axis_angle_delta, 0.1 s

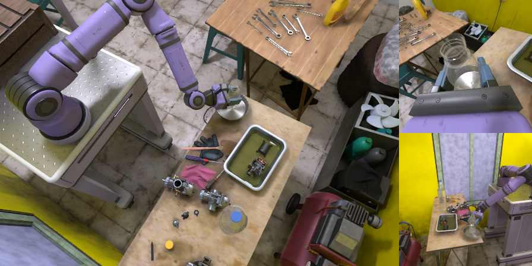R 735 401 126, 66 69 -31, 72 -69 0, 48. Camera 939 -145 1099, -24 30 -92, 86 51 -5

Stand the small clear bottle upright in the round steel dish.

position: 0.0 0.0 -0.6; gripper: 4.6
